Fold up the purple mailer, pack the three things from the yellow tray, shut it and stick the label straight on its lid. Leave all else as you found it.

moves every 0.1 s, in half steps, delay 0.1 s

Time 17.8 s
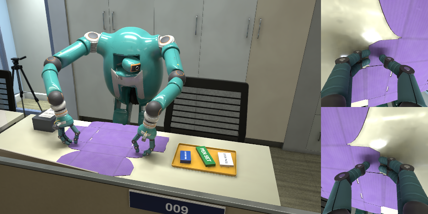C524 R391685554525597495405525520020t500481646i512518646m488518646e351608624 L478686536475597505405475520020t500519646i512482646m488482646e522616601

R510496497 L489494502
R512478497 L489478502
R514458495i500499500m500499500 L486458502i500502499m500503500
R522440494i500497499m500497499 L476440505i500504499m500504499
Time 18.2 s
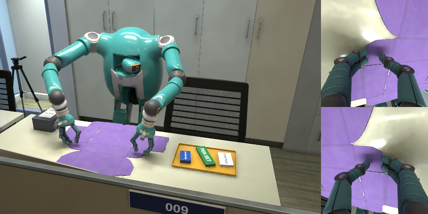C524 R392683554525597495405525520026t500481646i512523649m488523648e351607624 L477684537476597505405475520025t500519646i512477648m488477648e522616601

R538436493i500495498m500495499 L463434510i500505498m500505498
R556444489499498494500i500493498m500493498 L445444514501500506500i500507498m500507498
R571460485499498492500i500491497m500491498 L431462516501500508500i500508498m500508498
R582484484498500486500i500490497m500490497 L421484519505502514500i500508498m500509498
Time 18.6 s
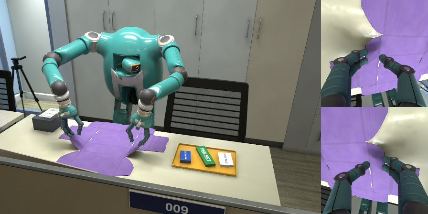C524 R400668552526596494406526520027t500481646i512524648m488525648e354600621 L469670538474597504405474519024t500519646i512478647m488478647e522610599

R585510483497500480500i500491498m500490498 L420510517507502518500
R572534487497500480500 L429534515506500519500m500502500
R560548490496500482500m500502502 L439546512504498518500i500496502m500496502
R542562494497500488500i500507503m500506503 L458562509503498512500i500492503m500493503
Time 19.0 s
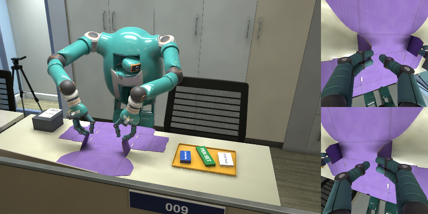C524 R417670549537592492409538519012t500481646i512509644m488509643e361606619 L453671542463593508410462519011t500519646i512491644m488491643e515614599

R528568493498500493500i500506502m500507503 L472568507i500494502m500493503
R517544508i500505501m500506502 L489544514i500495501m500494502
R512514527502500501500m500506502 L501514528498500499500m500495502
R511482546501500506500 L511484546498500496500i500498500m500496501e556518512
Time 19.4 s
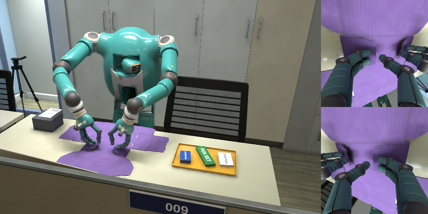C524 R422681549541591492411542518018t500481646i512516646m488516647e365611619 L448682544459591509411458518019t500519646i512483646m488484647e512619601

R513470562501500506500 L515472564499500494500
R512478574501500506500m500502500 L518480576499500492500m500498500
R513496580502500507500m500500499e458478516 L520500580499500492500m500500499
R509526559502500507500m500499499 L515528556501500496500m500502499
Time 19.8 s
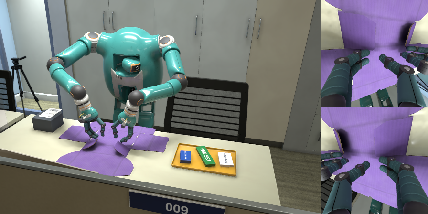C524 R424676561537592492409538519021t500481646i512518646m488520648e355607622 L451678556463593507409463519021t500519646i512482646m488480648e526622604

R504546525m500498499 L506546525501500496500
R502546501502496501500 L502544504502498497500
R500530487502490501500 L500530497501492498500
R499514474502482501500 L502516491500484500500i500500501
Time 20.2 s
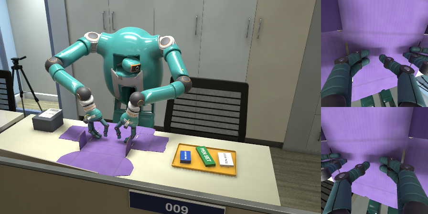C524 R425684569534594493408535518020t500481646i512518646m488518646e354609623 L453685564466594507408466518020t500519646i512482646m488483646e531626607

R499512464502476501500m500502501 L501514488500476500500
R498506459500476500500i500503502m500504502 L499508484500474500500i500497502m500496502
R497500463500478500500i500505502m500505502 L499500484500478500500i500494503m500494503
R492488481500484500500i500506503m500506503 L506488495500486500500i500493503
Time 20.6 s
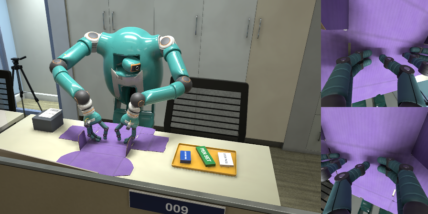C524 R425684562535594499406535503017t500481646i512514645m488514645e362610619 L453686562466594501406466502016t500519646i512486645m488486645e531627608

R484476505499494502500i500506502m500506502 L517476508i500493503m500493503
R465472537498500503500i500503501m500503501 L537476535498500499500i500497501m500497501
R445482564499502504500i500499500m500500499 L560484560498504496500i500501499m500501499
R433492577501504506500i500498499m500498499 L573492572499504494500
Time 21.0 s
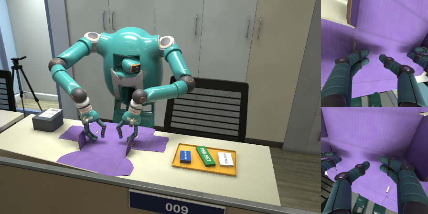C524 R421680564533594500406533498023t500481646i512520647m488520647e357607621 L457682564467594499406467498022t500519646i512480648m488480648e537625609

R431494579501504506500 L575494573502504494500
R433494580502502504500 L575494573502504494500
R433494580502502504500 L573494572502504494500
R433492580501502506500 L572496571502504494500
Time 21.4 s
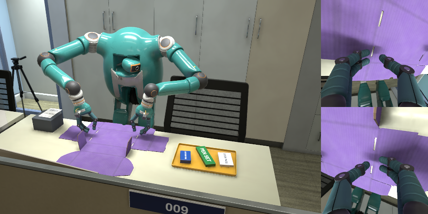C524 R406679581529596499404529501021t500481646i512518647m488518647e338603632 L473680580471596499404471501020t500519646i512482647m488482647e555623618

R433494577501504506500 L568496566
R456498552 L543496542502502497500
R483500520 L517500518
hold
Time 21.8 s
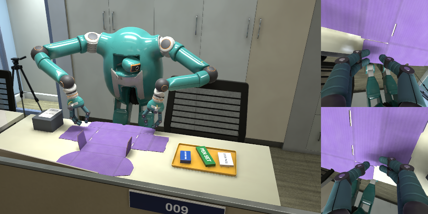C524 R393677596526596498404526503021t500481646i512518646m488518647e326598645 L487679594474597500403474503020t500519646i512482647m488482647e568617628

hold
hold
hold
R512500534500508500500e493490510 L509510494500510500500
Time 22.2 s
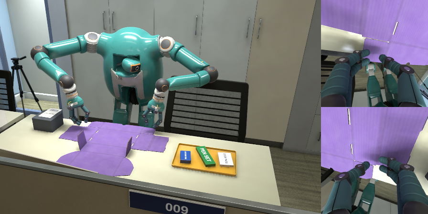C524 R393677596526596499404526503021t500481646i512518646m488518647e326598645 L487679593474597501403474503020t500519646i512482647m488482647e568617628

R524504565500518500500 L520520487500520500500
R529520564500522500500 L525524486500522500500
R530536547501522498500 L522524487500520500500
R519538524501514498500 L513526490500514500500
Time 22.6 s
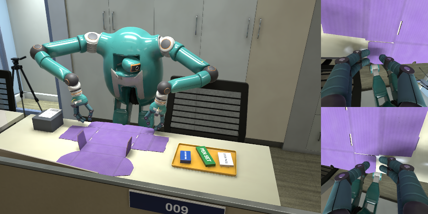C524 R398680607526597496405526515021t500481646i512518646m488518647e324599648 L491683591474597504405474515020t500519646i512482647m488482647e569617628

R510532507 L502528497
R514518498 L488518503
R524506495 L475510506
R522504494 L475508506
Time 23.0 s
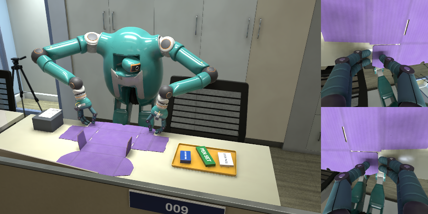C524 R401685609526596495406526519020t500481646i512517646m488517646e326603646 L491686591475597505405474520018t500519646i512484646m488484645e567619628

R516502495i500501501m500501501 L481506506m500498502
R514496495 L486500505i500500501
R511486496 L486490505m500502501
R514464495i500496500m500496500 L484470505i500504500m500504500
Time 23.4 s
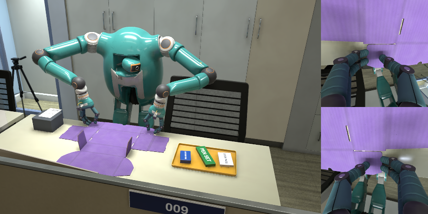C524 R403684609525597495405525520025t500481646i512522647m488522647e327603645 L489685591476597505405475519024t500519646i512478647m488478647e566619626

R519444494i500494499m500494499 L481448506m500506500
R536434492i500492498m500492498e512468477 L464436508i500508499m500508499
R551438488i500490498m500490498 L447440511i500509498m500510498
R568454486499498492500i500489497m500489497 L429454515501500508500i500512497m500512497
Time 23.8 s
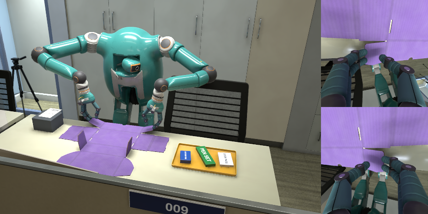C524 R407673608524597495405525520027t500481646i512524648m488525648e329596641 L485674592476597505405476519028t500519646i512474649m488474649e564615622

R580474483496498485500i500488497m500488497 L417476518502500517500i500514496m500515496
R586504482497500480500i500489498m500489498 L410504520504500521500i500514496m500515496
R578524483497500480500 L415532517506500522500i500507498m500508498
R562542487496500482500i500502501m500502502 L435548514504500521500i500498501m500499501
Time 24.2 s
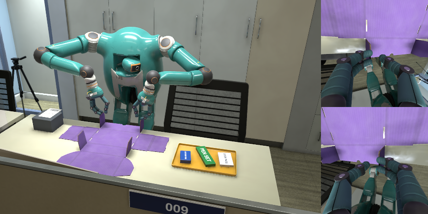C524 R422667605532595494407532519013t500480646i512510644m488510644e335599635 L470668595469595506407469519012t500519646i512491643m488491643e558618618

R547558490496500485500i500506502m500506502e522548494 L453560510502498517500i500494503m500494503
R528570496497500490500i500508503m500508503 L472570507i500492503m500493503
R512564491497500498500i500507502m500507502 L485564496499500502500i500492503m500493503
R494526461496502509500m500507502 L487526463492500494500i500493502m500493502
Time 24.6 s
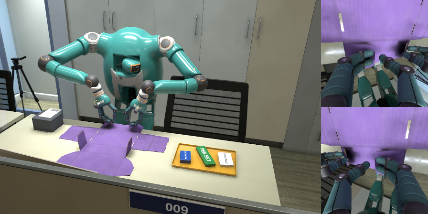C524 R432680602541591492411542518016t500481646i512514646m488513646e341612633 L459682597459591508411458518015t500519646i512487645m488488645e552630620

R482478427491502518500i500504501m500506501 L488480429485498486500i500493502
R469452425489502522500 L499452417482496484500i500492502m500493502
R457434448490502523500i500501500m500504501 L517434433482496484500i500498500m500495501
R447428491490504523500 L543430472480496483500
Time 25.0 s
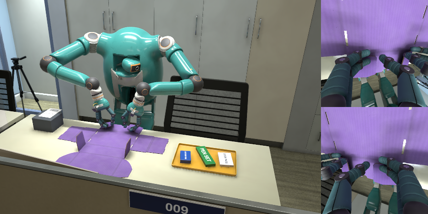C524 R427675589529595485407531517021t500481646i512518647m488519647e344603628 L459677583468595498407469520021t500519646i512481647m488482647e547623613

R449432532490504523500m500499500e473438510 L561432508480496483500i500502500m500499500
R464456568489502522500m500498499e479456512 L561456548480498483500m500501500
R482484591490502523500e495482504 L553484577482498484500i500501500
R495510594490504523500e513506490 L545510583483498482500
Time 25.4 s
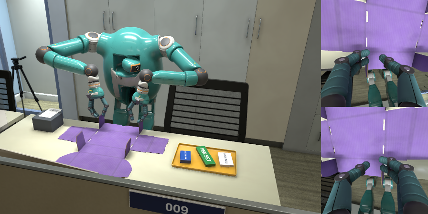C524 R418664595515596478403519517021t500481646i512518647m488520647e339594630 L470666585479597485404482522021t500519646i512481647m488480647e554616614

R499524582492504521500m500499500e527522480 L536524572485496484500
R500520547495502514500e522520484 L521520543490498490500
R499508514
hold
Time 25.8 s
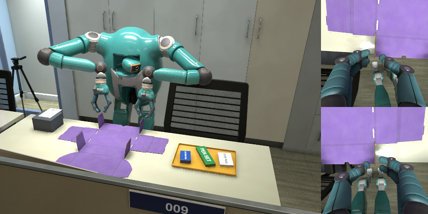C524 R416667612500596471402506519021t500481646i512518647m488518647e343597627 L478668599489596474402495521021t500519646i512482647m488481647e559617618

hold
hold
hold
R501514496 L499514494
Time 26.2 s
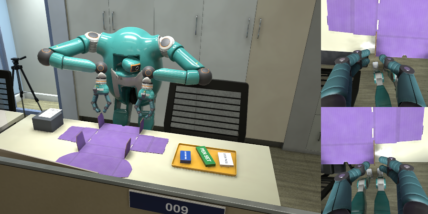C524 R416667611500596472402505519021t500481646i512518647m488518647e343597627 L477669599489596474402495521021t500519646i512482647m488481647e558617618

R499526492 L498528489500502500500
R500532490500502500500 L498532486
R500528490 L498528486
R501518496 L500518490
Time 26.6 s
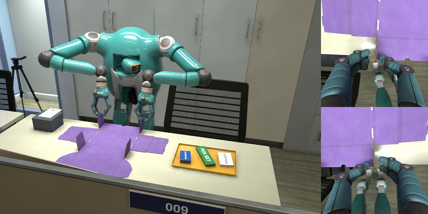C524 R416673609500596472402505519021t500481646i512518647m488518647e344601627 L477674596489596474403495522021t500519646i512482647m488481647e558620619

R500506497
hold
hold
Rt500505500i500496500m500496500 Lt500495500i500504500m500505500
Ri500495500m500495500 Li500505500m500506500
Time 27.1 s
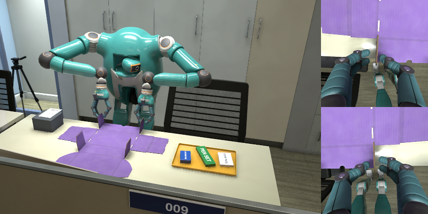C524 R416674609500596472402505519020t500481646i512518647m488518647e344602627 L477675596489596474403495522020t500519646i512482647m488481647e558620619

Rt500505500i500495500m500495500 Lt500495500i500505500m500506500
Rt500506500i500495500m500495500 Lt500495500i500505500m500506500
Rt500505500i500495500m500495500 Lt500495500i500505500m500506500
Rt500505500i500495500m500495500 Lt500495500i500505500m500506500
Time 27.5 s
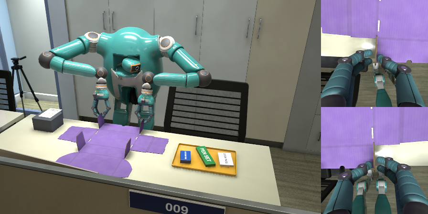C524 R416674609500596472402505519008t500487646i512512647m488512647e344602627 L477675596489596474403495522008t500513646i512488647m488488647e558620619

Rt500506500i500495500m500494500 Lt500495500i500506500m500506500
Rt500505500i500495500m500494500 Lt500495500i500506500m500505500
Rt500503499i500497499m500498499 Lt500497498i500503498m500503498
Rt500508495i500493496m500494496 Lt500491495i500506496m500507496
Rt500514492i500489494m500490494 Lt500485492i500510494m500512494
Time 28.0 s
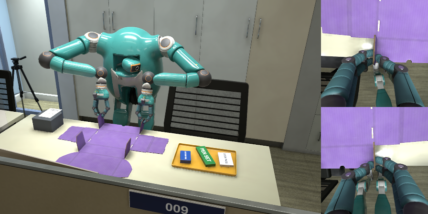C524 R416674609500596472402505519000t500491646i512508647m488508647e344601627 L477675596489596474403495522000t500509646i512492647m488493647e558620619

Rt500516491i500488494m500489494 Lt500484492i500511495m500512494
R498500499t500515492m500489495 L499500502
R492498494500496500500i500488495 L494498505500496500500i500511495m500512494
R484498488500492500500 L488498509500492500500
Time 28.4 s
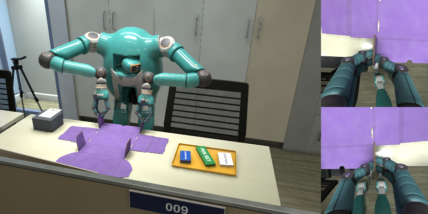C524 R416674609500596472402505519000t500493645i512508646m488507646e344601628 L477675596489596474403495522000t500508645i512492646m488494646e558620619

R481498486500488500500 L484498511500488500500
R481500486500488500500 L484500511500488500500
R481500486500488500500 L486500509500488500500
R481500486500488500500 L486500509500488500500
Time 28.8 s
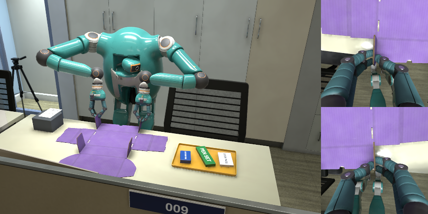C524 R412673606502596472401505510000t500493645i512508646m488507646e339598631 L473675599492596473401495513000t500508645i512492646m488494646e553624617

R482500484500488500500 L483500510500488500500
R484500485500490500500 L486500509500490500500
R489500492500494500500 L491500506500494500500
hold
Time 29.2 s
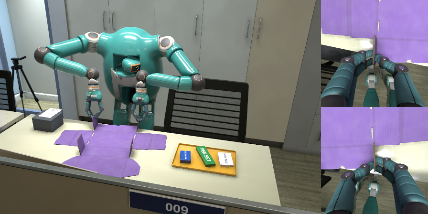C524 R408673603504596472400506503000t500493645i512508646m488507646e336596633 L471675600494596473400495505000t500508645i512492646m488494646e549626616

hold
hold
R502498501t500507497i500494498m500495498 L500498500t500492497i500506498m500506498
R502494501t500499500i500499500m500499500 L500494500t500501500i500501500m500501500
R500488500t500498500i500501500m500501500 L500488500t500502500i500498500m500499500
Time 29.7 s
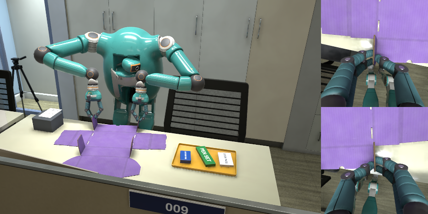C524 R408673603504596472400506503000t500492645i512508647m488507646e336596633 L471675600494596473400495505000t500508645i512492646m488493647e549626616

R498480496t500498500i500503500m500503500 L501478496t500503500i500497500m500497500
R489456472505498496500t500497500i500504500m500504500 L508454473506500505500t500503499i500496499m500496499
R473436445512498491500t500492500i500508500m500508500 L519436447514500508500t500507500i500492500m500491500
R452454427516498489500t500492500m500508500 L539456424516502509500t500507500m500491500
